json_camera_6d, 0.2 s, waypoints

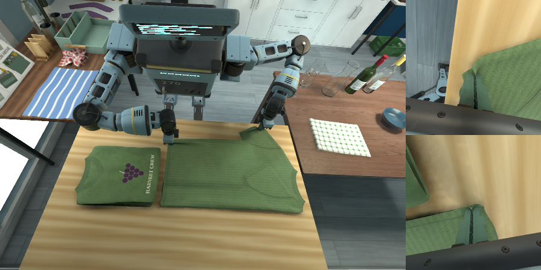R -171 40 987, -8 52 85, 2 -85 53, 2. L 338 -39 1087, -10 52 85, -2 85 -53, 2. Base. Camera 890, 9 -52 -85
{"right": {"position": [-0.171, 0.040, 0.987], "rotation": [-0.997, -0.061, -0.053, 0.024, -0.850, 0.526], "gripper": 0.002}, "left": {"position": [0.338, -0.039, 1.087], "rotation": [0.995, 0.067, 0.074, -0.017, 0.849, -0.529], "gripper": 0.002}, "base": [0.000, 0.000, 0.000]}

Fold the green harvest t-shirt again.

{"right": {"position": [-0.172, 0.041, 0.989], "rotation": [-0.997, -0.062, -0.053, 0.025, -0.852, 0.523], "gripper": 0.001}, "left": {"position": [0.339, -0.036, 1.088], "rotation": [0.995, 0.066, 0.074, -0.018, 0.850, -0.526], "gripper": 0.000}, "base": [0.000, 0.000, 0.000]}
